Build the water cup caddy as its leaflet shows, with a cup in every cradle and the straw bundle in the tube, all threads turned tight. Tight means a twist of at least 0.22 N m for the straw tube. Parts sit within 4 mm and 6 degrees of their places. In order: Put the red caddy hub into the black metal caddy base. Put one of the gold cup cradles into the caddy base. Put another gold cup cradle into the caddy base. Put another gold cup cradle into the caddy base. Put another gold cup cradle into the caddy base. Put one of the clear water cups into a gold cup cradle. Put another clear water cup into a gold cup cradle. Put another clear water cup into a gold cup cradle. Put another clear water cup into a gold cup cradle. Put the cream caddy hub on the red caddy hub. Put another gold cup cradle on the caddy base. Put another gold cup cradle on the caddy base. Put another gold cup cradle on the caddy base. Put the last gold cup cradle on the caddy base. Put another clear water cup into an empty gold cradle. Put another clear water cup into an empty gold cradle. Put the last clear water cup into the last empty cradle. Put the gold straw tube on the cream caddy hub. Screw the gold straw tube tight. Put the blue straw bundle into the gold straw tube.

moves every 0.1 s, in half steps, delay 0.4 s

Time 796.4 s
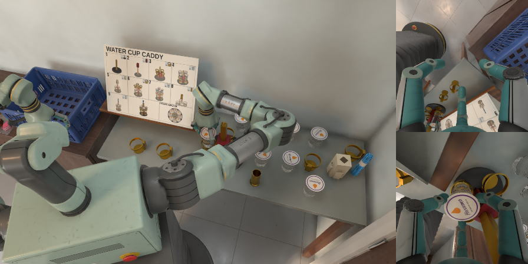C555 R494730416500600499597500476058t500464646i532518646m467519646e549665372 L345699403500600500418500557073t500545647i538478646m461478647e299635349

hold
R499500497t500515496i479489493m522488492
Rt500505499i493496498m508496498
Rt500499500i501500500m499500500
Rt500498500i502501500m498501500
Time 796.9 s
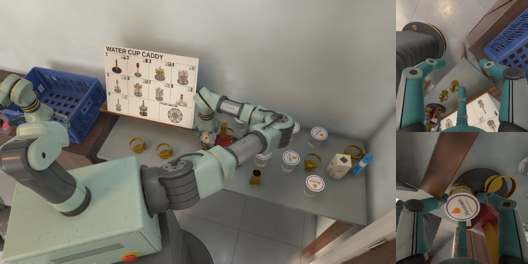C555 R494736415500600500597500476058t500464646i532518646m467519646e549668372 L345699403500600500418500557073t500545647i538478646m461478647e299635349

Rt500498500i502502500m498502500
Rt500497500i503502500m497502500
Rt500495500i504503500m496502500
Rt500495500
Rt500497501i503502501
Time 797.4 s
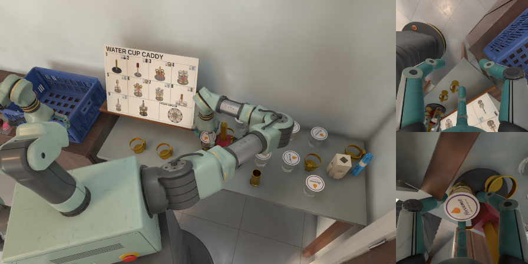C555 R494736415500600500597500476063t500461646i534519646m465520646e549668372 L345699403500600500418500557073t500545647i538478646m461478647e299635349

hold
R499494497
R499478497
R501460498
R501444498
R501432498
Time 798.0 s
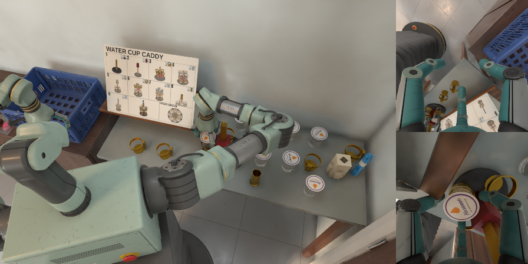C555 R494736415500600500597500476074t500455647i539523647m461522646e549668372 L345699403500600500418500557073t500545647i538478646m461478647e299635349

R504414495
R510394492t500496500i503502500m496503501
R524370485
R542354475
R568356461500504500500
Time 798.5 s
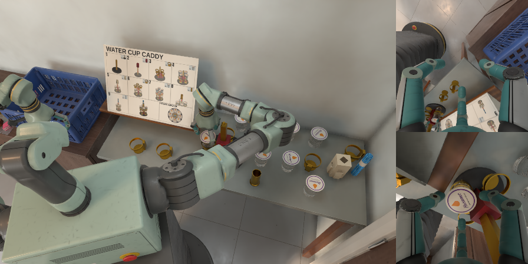C555 R494729415500600500597500476074t500455647i539523647m461522646e550665372 L345699403500600500418500557073t500545647i538478646m461478647e299635349

R592370447500508500500
R616400434498516499500
R635430425498522499500
R646460419498528499500
R651480414500532500500
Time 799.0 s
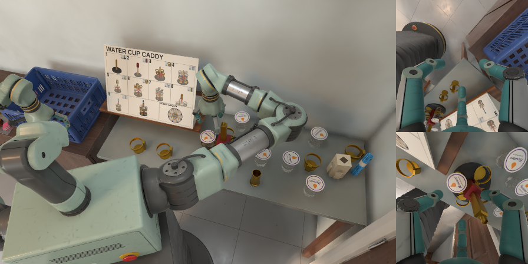C555 R500705412500600500597500476082t500451647i542524647m458525647e555653368 L345699403500600500418500557073t500545647i538478646m461478647e299635349

R651498414500534500500e534464342
R651510414501536498500e521470347
R650522416501536498500e509482364
R649532418501536498500
R647540417500536500500
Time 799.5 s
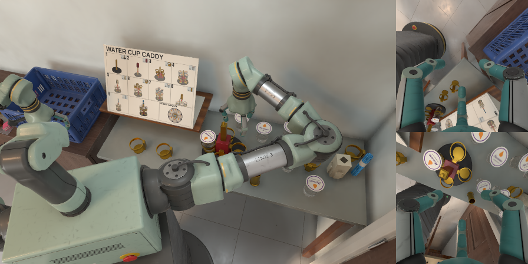C555 R527691398500600500592500461082t500451647i542524647m458525647e567642341 L345699403500600500418500557073t500545647i538478646m461478647e299635349

R646548419500536500500
R643556417501536498500e491504423
R639566420501534498500e491514437
R630584425501532498500e494526455
R621600432501528498500e497538472
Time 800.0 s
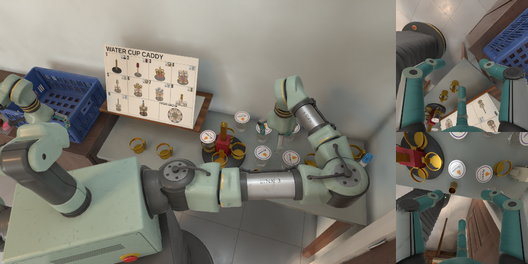C555 R554695383500600500581500441082t500451647i542524647m458525647e569637312 L345699403500600500418500557073t500545647i538478646m461478647e299635349

R598618443501524498500e500548489
R575626455499518497500e502554505 Le503500503
R546616470499512497500
R524592485
R508554493
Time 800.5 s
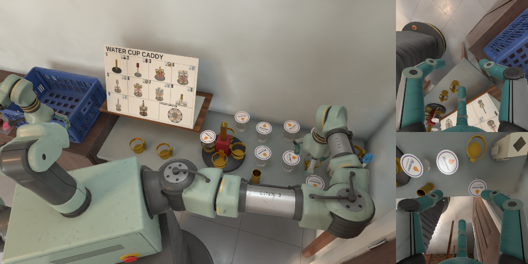C555 R585711366500600500563500423082t500451647i542524647m458525647e567640299 L345699403500600500418500557073t500545647i538478646m461478647e299635349

hold
R499506497
hold
hold
hold
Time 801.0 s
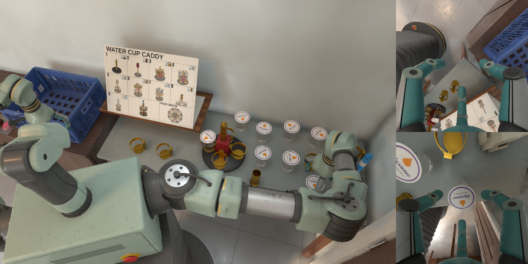C555 R595733360500600499556499417082t500451647i542524647m458525647e568649300 L345699403500600500418500557073t500545647i538478646m461478647e299635349

R498512499502500501500
R498528499t500504500i496498500m503498500
R498540499t500512500i490494500m510494500
R498542499t500512500i490494500e501524513
R497530497t500504499i495497499m505497499
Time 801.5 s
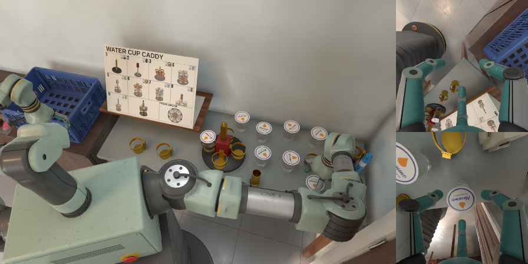C555 R595734360501600500556499417082t500451647i542524647m458525647e568650300 L345699403500600500418500557073t500545647i538478646m461478647e299635349

Rt500515496i481489494m519489494
Rt500526490i468481485m533481484
Rt500532487i463478480m538478479
Rt500529488i466480482m535480482
Rt500526490i468481484m532481485
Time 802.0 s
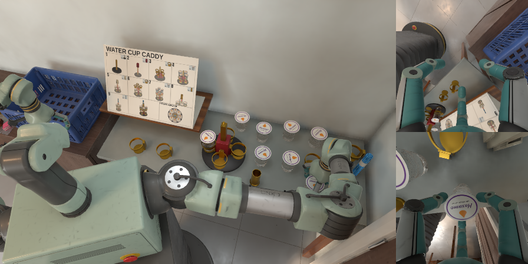C555 R595741360500600500556500417063t500461647i533519646m465520647e568653302 L345699403500600500418500557073t500545647i538478646m461478647e299635349

Rt500524491i470482486m530482486
Rt500523492i471483487m529483487
Rt500522492i472483487m528483488
Rt500522493i472484488
Ri473484488m527483489
hold
R498486499
R498466499
R491432505500502500500
R477396512500506500500e500460489
R453376527500510500500t500521493i474484489m526484489e500456489
R427374544500516500500e502460501
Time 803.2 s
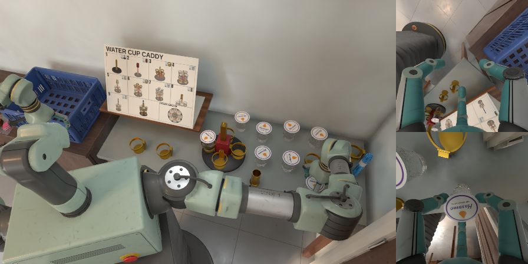C555 R595741360500600500556500417058t500463646i532518646m467519646e568653302 L345699403500600500418500557073t500545647i538478646m461478647e299635349

R403390559500520500500e504470520 Le503502503
R386408572500522500500e507480543
R374430579500524500500e509494557
R368446583500526500500
R363460585500528500500
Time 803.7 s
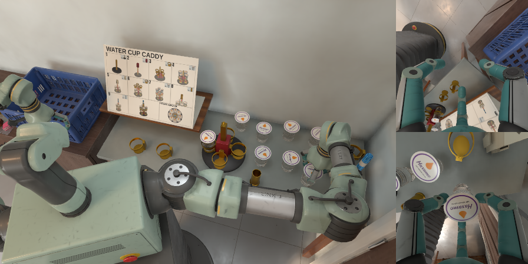C555 R588721365500600500551500414058t500463646i532518646m467519646e567646299 L345699403500600500418500557073t500545647i538478646m461478647e299635349

R359472588499528502500
R359486590499526502500
R358500592502524501500
R364516588502522501500
R372536580502518501500
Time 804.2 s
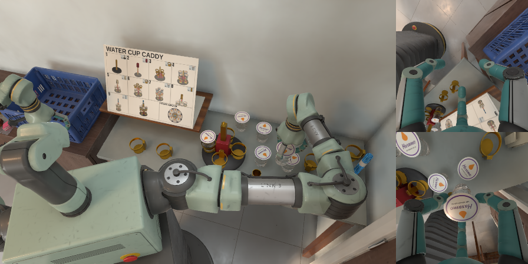C555 R562709382501600500535500406058t500463646i532518646m467519646e569644310 L345699403500600500418500557073t500545647i538478646m461478647e299635349

R391550561500514500500
R421554539
R452544520
R475524506
hold
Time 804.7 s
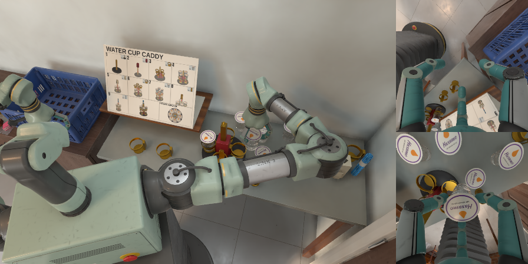C555 R535712401501600500520500402058t500463646i532518646m467519646e568645336 L345699403500600500418500557073t500545647i538478646m461478647e299635349

hold
Ri475483489
R499496497
R499498497
R498508499501500503500
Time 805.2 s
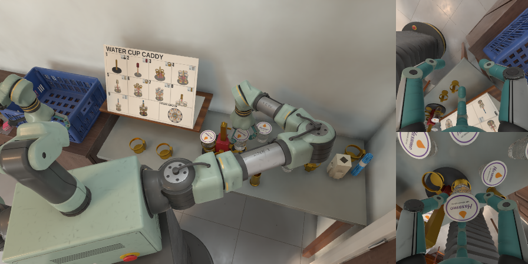C555 R527719405501600500518500402058t500463646i532518646m467519646e565647347 L345699403500600500418500557073t500545647i538478646m461478647e299635349

R496520498
R496538498
R496550498
R497560497
R497562497
R499554497
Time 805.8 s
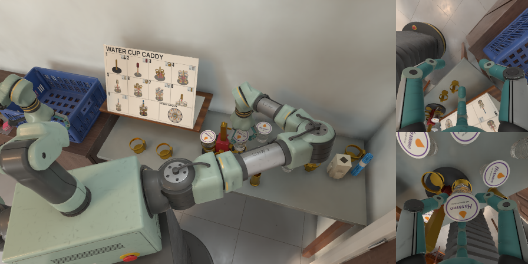C555 R527721405500600500518500402058t500463646i532518646m468519646e565647347 L345699403500600500418500557073t500545647i538478646m461478647e299635349

R499542497
R499524497
hold
hold
hold
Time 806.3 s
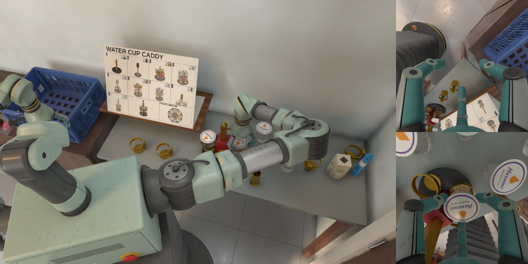C555 R527734405499600500518500402058t500463646i532518646m468519646e564649350 L345699403500600500418500557073t500545647i538478646m461478647e299635349

R499498497t500517495i480487492m520487493
Rt500506499i493495499m507495499
Rt500499500i501500500m499500500
Rt500498500i502501500m498501500
Rt500497500i502501500m497501500
Rt500496500i503502500m497502500
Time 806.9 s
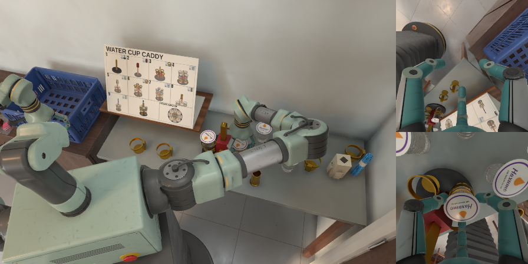C555 R527737405499600500518501402059t500463646i532518646m467519646e564650351 L345699403500600500418500557073t500545647i538478646m461478647e299635349

Rt500495500i504503500m496502500
hold
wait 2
R499494497
R499478497500502500500
R503458499500506500500t500496501i504502501m496503501
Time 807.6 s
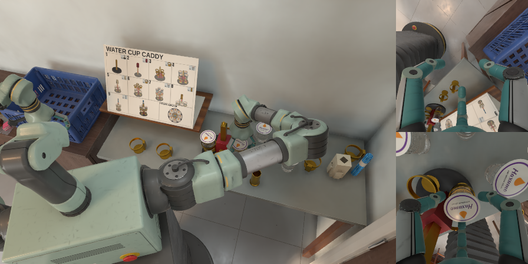C555 R527737405499600500518501402071t500456646i538522646m462522646e564650351 L345699403500600500418500557073t500545647i538478646m461478647e299635349

R517444506500516500500
R536442512500530500500m497502500
R568452524500550500500
R594466534500566500500
R613482542500580500500
R620494545500588500500
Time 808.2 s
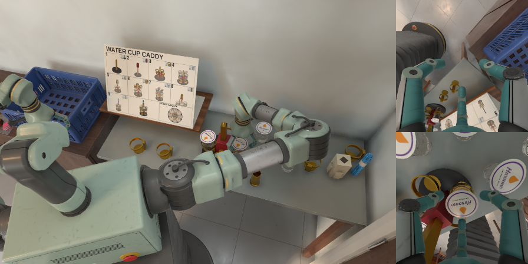C555 R528732406499600500515501401079t500453647i541524647m459524647e564649350 L345699403500600500418500557073t500545647i538478646m461478647e299635349

R622504546498592499500
R622510546499594497500
R623514544499592497500
R623518544501590498500e478510554
R623520544501584498500e470512566
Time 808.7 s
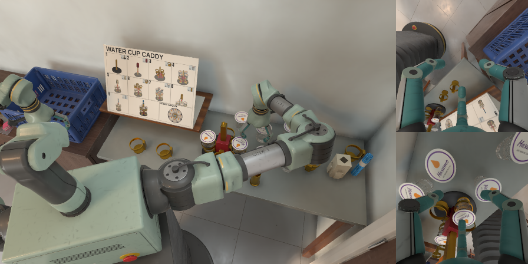C555 R546726412499600500470500405081t500452647i542524647m458524646e565647347 L345699403500600500418500557073t500545647i538478646m461478647e299635349

R619520543501576498500
R600520536502558496500
R577516528502542496500
R548510515
hold
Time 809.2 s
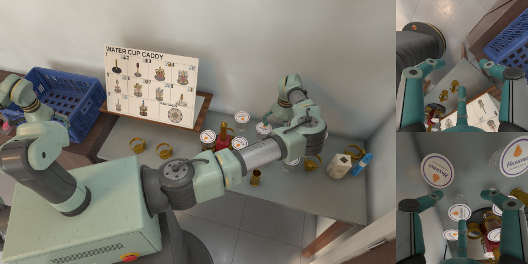C555 R571730422499600499419499442081t500452647i542524647m458524646e562649355 L345699403500600500418500557073t500545647i538478646m461478647e299635349

hold
hold
hold
hold
R498514499500502500500
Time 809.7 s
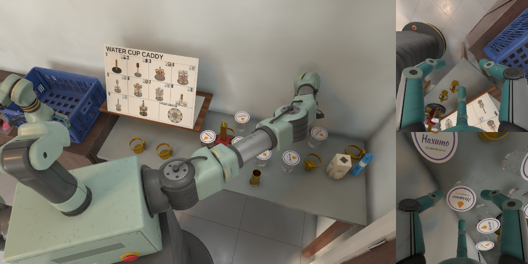C555 R586734428500600500406500467081t500452647i542524647m458524646e555653367 L345699403500600500418500557073t500545647i538478646m461478647e299635349

R498528499t500504499i496498499m504498500
R498540499t500512499i490494499m510494500
R496542498t500512500i490494500m510494500
R497530497t500509499i489494498m511493498
Rt500518494i475486491m524486491
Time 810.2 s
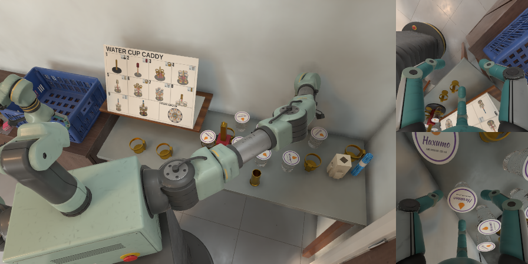C555 R586735428500600500405500468081t500452647i542524647m458524646e555654367 L345699403500600500418500557073t500545647i538478646m461478647e299635349

Rt500529488i462478480m537479481
Rt500529488m536480481
Rt500527489i466480482m534481483
Rt500524491i468481484m531482485
Rt500523492i470481486m530483487
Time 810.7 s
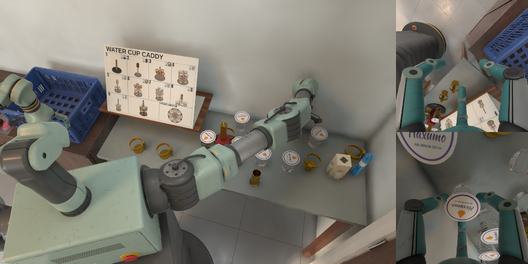C555 R586742428500600500405500468059t500463646i533519646m468518646e552658370 L345699403500600500418500557073t500545647i538478646m461478647e299635349

Rt500522492i471482486m529484487
Ri471482487m528484488
Rt500521493
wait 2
R497476497
R494452493i472483488m528485489
R481416483
R465390466
R442382448500502500500
R423388432t500521493i473483488m527486489
R405404420500504500500t500520493
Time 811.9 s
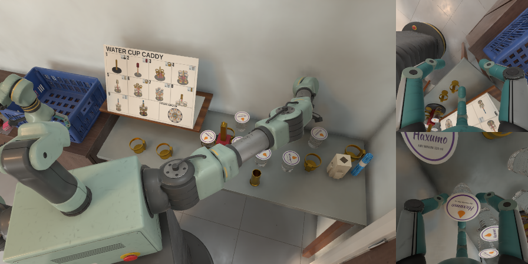C555 R586740428500600500405500468058t500464646i532519646m468518646e553657369 L345699403500600500418500557073t500545647i538478646m461478647e299635349

R391418411500504500500
R379432404500506500500
R369442401
R360452402499506502500
R353462407
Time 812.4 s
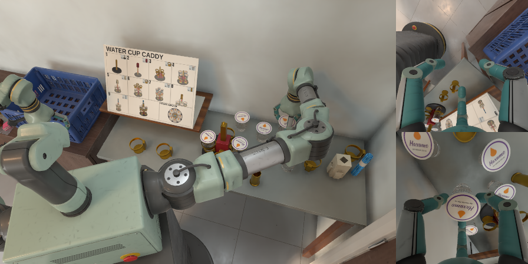C555 R575719418500600500405500469058t500464646i533519646m468518646e564647349 L345699402500600500418500557073t500545647i538478646m461478647e299635349

R345474415499506502500
R340486428
R335498443498506504500
R332510459497504503500
R345528478497504503500
